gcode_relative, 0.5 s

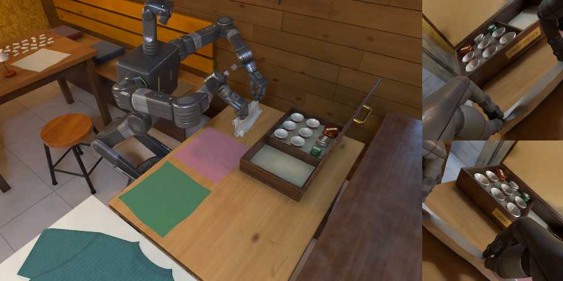R 476 37 78, 8 9 -99, 100 0 8, 0, tips 12 40 125, 22 51 126, 1 52 125, -10 43 56, -22 42 51. L 507 201 79, 4 -11 -99, -92 39 -8, 0, tips 15 -37 125, 24 -47 125, 8 -50 125, -10 -43 56, -22 -42 51. Base. Camera 780 -1019 899, -30 68 -67, 92 38 -2

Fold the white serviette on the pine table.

T1 G91 G1 X-34.2 Y6.6 Z-26.5 A-1.1 B-5.0 C0.2 S0.0
T2 G91 G1 X-33.3 Y7.6 Z-26.6 A-1.0 B-5.0 C0.4 S0.2
